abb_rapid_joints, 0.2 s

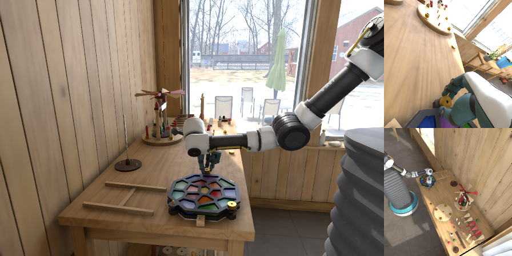R joints 26 20 58 -14 -106 121, 400 -495 50, 0 0 -100, -70 -72 0, 20, tips 16 29 124, 24 63 125, 6 65 125, -11 43 56, -22 42 51. Torso joints 461. Base. Camera 578 369 489, -13 -95 -29, -99 14 0
MoveAbsJ [26.2,19.5,58.2,-13.8,-106.2,120.5], vmax, fine, tool0;
g_MoveTo 19.9;
Set_thumb [16.2,29.2,124.1];
Set_index [24.5,63.4,125.1];
Set_middle [6.0,64.9,125.0];
Set_ring [-10.5,43.3,55.8];
Set_little [-21.9,42.0,51.0];
Set_torso [461.0];
Set_base [0.0,0.0,0.0];

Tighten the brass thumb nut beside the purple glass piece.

MoveAbsJ [23.8,19.5,61.5,-15.2,-104.6,116.1], vmax, fine, tool0;
g_MoveTo 23.8;
Set_thumb [16.2,26.1,124.1];
Set_index [24.5,66.4,125.1];
Set_middle [6.0,68.0,125.0];
Set_ring [-10.3,42.8,55.9];
Set_little [-21.4,41.9,51.2];
